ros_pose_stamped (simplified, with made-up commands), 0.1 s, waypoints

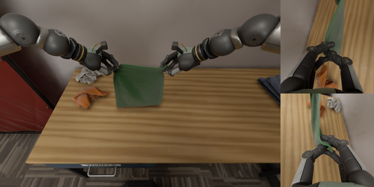R 588 -112 1095, 38 61 -70, 92 -13 38, 0, tips 0 -4 144, 23 -8 143, 0 14 148, -23 -6 142. L 589 118 1097, 39 -60 -69, -91 -14 -39, 0, tips 0 0 142, 23 10 142, 0 -17 149, -23 4 142. Base. Head 0 49. Camera 133 0 1444, 66 0 -75, 0 -100 0
right_pose: {position: {x: 0.5879, y: -0.1121, z: 1.0947}, orientation: {x: -0.651, y: -0.653, z: -0.377, w: 0.087}}
right_gripper: {position: 0.0001}
right_thumb: {thumb_x: 0.0000, thumb_y: -0.0036, thumb_z: 0.1444}
right_index: {index_x: 0.0230, index_y: -0.0079, index_z: 0.1428}
right_middle: {middle_x: 0.0000, middle_y: 0.0142, middle_z: 0.1478}
right_ring: {ring_x: -0.0230, ring_y: -0.0057, ring_z: 0.1416}
left_pose: {position: {x: 0.5891, y: 0.1182, z: 1.0968}, orientation: {x: 0.653, y: -0.649, z: 0.382, w: 0.083}}
left_gripper: {position: 0.0000}
left_thumb: {thumb_x: 0.0000, thumb_y: 0.0003, thumb_z: 0.1415}
left_index: {index_x: 0.0230, index_y: 0.0101, index_z: 0.1416}
left_middle: {middle_x: 0.0000, middle_y: -0.0169, middle_z: 0.1487}
left_ring: {ring_x: -0.0230, ring_y: 0.0043, ring_z: 0.1421}
base: {forward: 0.0000, left: 0.0000, turn_left: 0.000}
head: {pan: 0.001, tilt: 0.850}

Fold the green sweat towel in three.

right_pose: {position: {x: 0.5520, y: -0.1126, z: 1.0652}, orientation: {x: -0.649, y: -0.653, z: -0.381, w: 0.086}}
right_gripper: {position: 0.0000}
right_thumb: {thumb_x: 0.0000, thumb_y: 0.0154, thumb_z: 0.1330}
right_index: {index_x: 0.0230, index_y: -0.0102, index_z: 0.1412}
right_middle: {middle_x: 0.0000, middle_y: -0.0030, middle_z: 0.1420}
right_ring: {ring_x: -0.0230, ring_y: -0.0057, ring_z: 0.1419}
left_pose: {position: {x: 0.5523, y: 0.1183, z: 1.0679}, orientation: {x: 0.651, y: -0.648, z: 0.387, w: 0.080}}
left_thumb: {thumb_x: 0.0000, thumb_y: -0.0119, thumb_z: 0.1336}
left_index: {index_x: 0.0230, index_y: 0.0105, index_z: 0.1412}
left_middle: {middle_x: 0.0000, middle_y: 0.0018, middle_z: 0.1414}
left_ring: {ring_x: -0.0230, ring_y: 0.0038, ring_z: 0.1425}
base: {forward: -0.0005, left: 0.0003, turn_left: 0.001}
head: {pan: 0.001, tilt: 0.852}
